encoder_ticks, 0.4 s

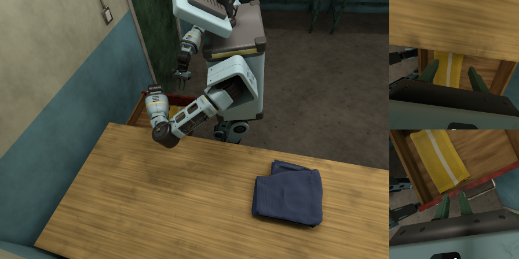R joints 59 61 -92 122 54 -46 1, 317 -193 840, 17 39 -90, 92 -39 0, 23. L joints 68 30 -82 106 59 -97 149, 386 131 896, 5 13 -99, 97 -26 1, 70. Torso joints 519. Base. Camera 22 924 1893, 13 -58 -80, -99 -9 -10
2715,2743,1004,3436,2660,1527,2057,23,2816,2389,1115,3259,2719,945,3747,70,519,0,0,2048

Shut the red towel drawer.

2580,2817,1019,3404,2533,1783,2105,9,2832,2486,1138,3354,2754,928,3705,70,518,0,0,2048
